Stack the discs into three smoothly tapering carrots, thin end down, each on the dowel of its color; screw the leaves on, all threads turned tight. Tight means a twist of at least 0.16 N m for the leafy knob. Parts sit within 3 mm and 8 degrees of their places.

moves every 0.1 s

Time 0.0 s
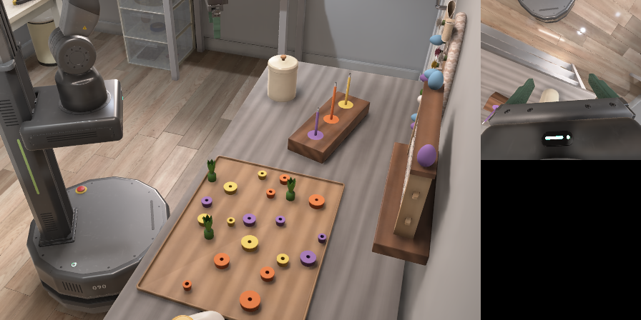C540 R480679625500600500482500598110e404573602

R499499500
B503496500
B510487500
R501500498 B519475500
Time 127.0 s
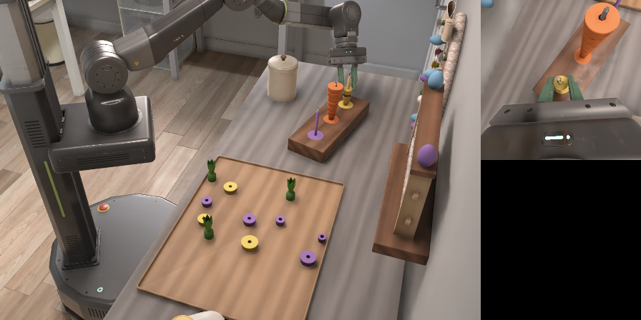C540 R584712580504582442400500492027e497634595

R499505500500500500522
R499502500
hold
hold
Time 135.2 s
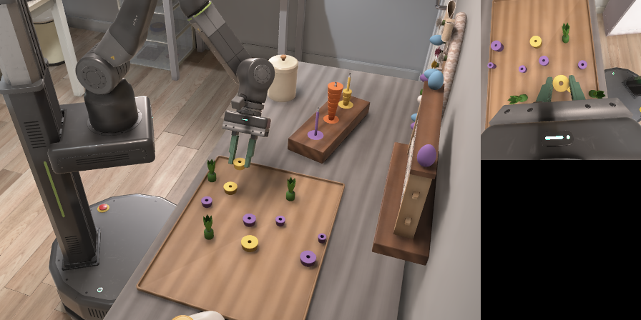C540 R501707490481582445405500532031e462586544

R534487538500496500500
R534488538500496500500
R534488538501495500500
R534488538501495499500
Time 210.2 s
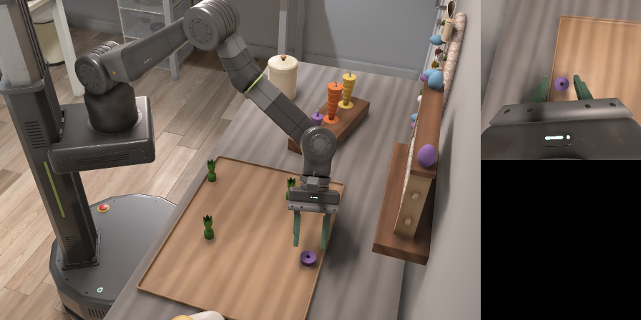C540 R539721431492582444401500513050e485621512

R499507499
hold
hold
R499499500500501500500
hold
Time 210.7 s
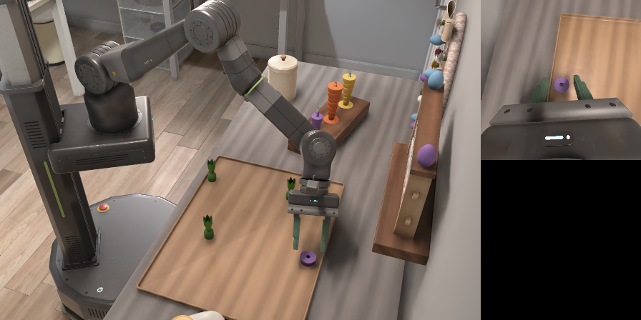C540 R539722431492582443401500513050e485623512

R500501501
R500505502
R499510502
R499514501
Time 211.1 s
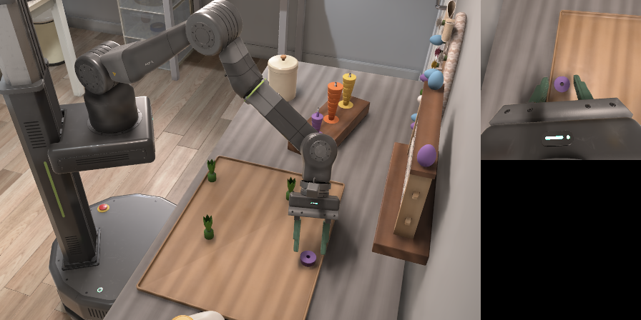C540 R540725431492582443401500514050e486624511

R499513501
R499510501
R499506501
hold
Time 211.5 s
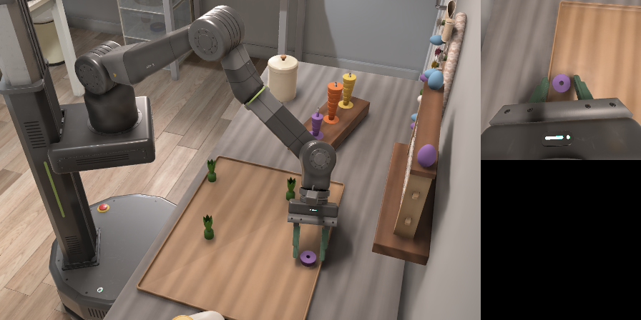C540 R540730431492582443401500514050e487627511

hold
R499498500500500499460
R499499500500500499460
R499499501500500500460
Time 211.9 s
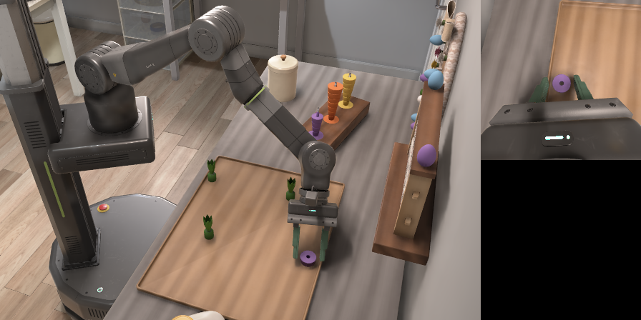C540 R540730431492582443401500514044e487627510

R499499501499500500460
R499499501499500500490
R499499501500500500490
R499499500500500500490
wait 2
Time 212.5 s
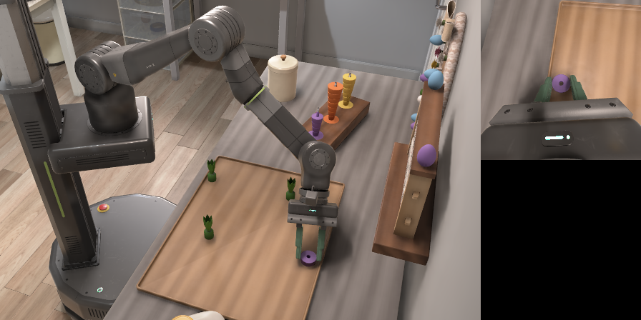C540 R540730431492582443401500514036e487627511

hold
hold
R499489501
R499478501
R500468506500499500500
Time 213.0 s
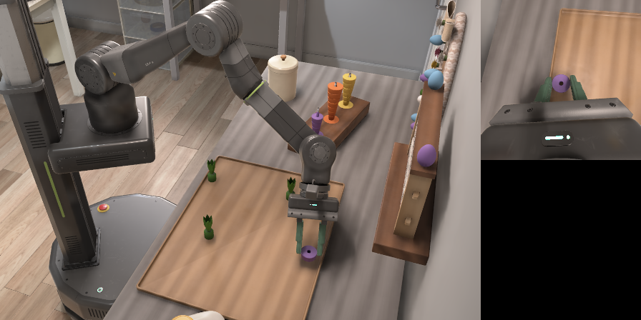C540 R540724432492582443401500514036e486624511

R501464514500497500500
R504467528500494500500
R506475540500491500500
R506482547500490500500
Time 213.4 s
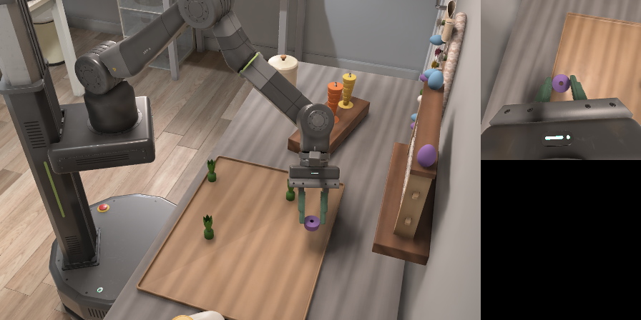C540 R542712445499582442400500503036e482612520

R506486549500490500500
R507487549501489500500
R507486549501489500500
R507486549500489500500
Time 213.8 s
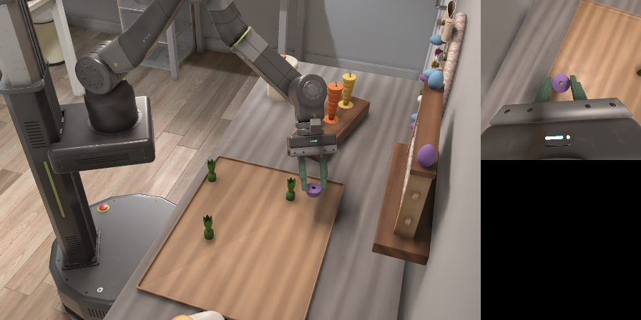C540 R545706467508582443401500486036e478602532

R507487549500489500500
R507487549500489500500
R507486549500490500500
R507486549501490500500
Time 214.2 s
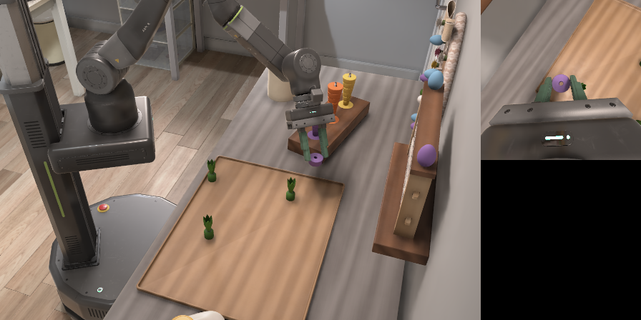C540 R549700489517582445405500470036e473594544

R507487549501489500500
R506487550500489500500
R507486550500489500500
R507486549500489500500
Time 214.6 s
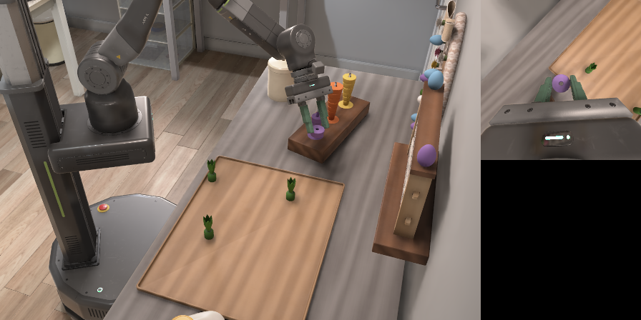C540 R552694511526582449411500454036e468589554

R507487549501489500500
R507487549501489500500
R507489548500490500500
R506496542500491500500
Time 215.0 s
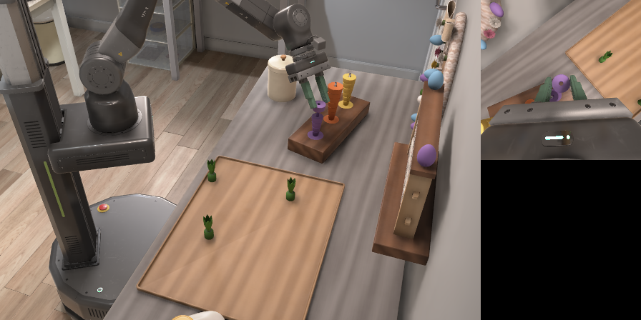C540 R555690532534582453420500441036e464586563

R505504534500492500500
R503509521500495500500
R501511510
R499507502501499500500
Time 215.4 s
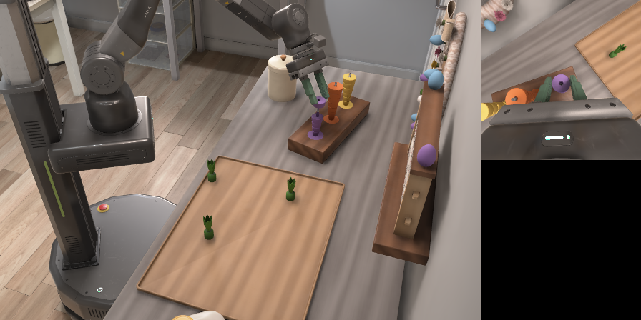C540 R557694540537582456423499436036e465587567

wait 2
R499499500
hold
R500501501
R500502501
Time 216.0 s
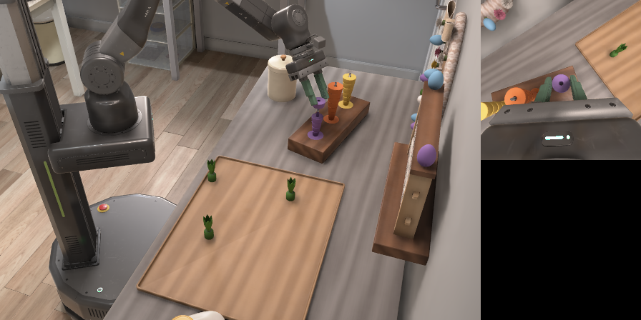C540 R557694540537582456424500435036e465587567

R500504501
R499507500
R499510500
R499511500
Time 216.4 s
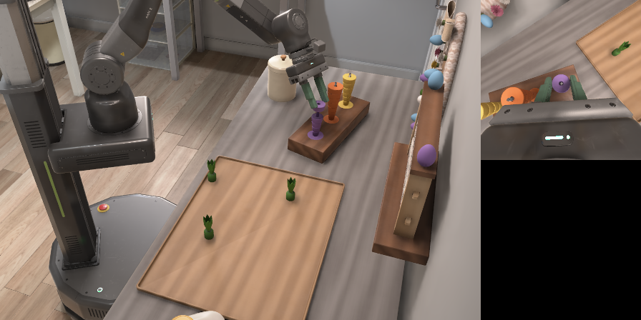C540 R557698541537582456424500435036e467589567

R499511500
R499511500
R499509500500500499500
R499505500500500499518
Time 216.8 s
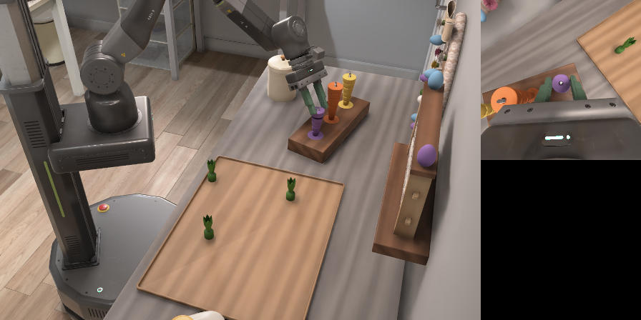C540 R557702540537582456424500436036e470591567

R499501500500500500500
hold
hold
hold
hold
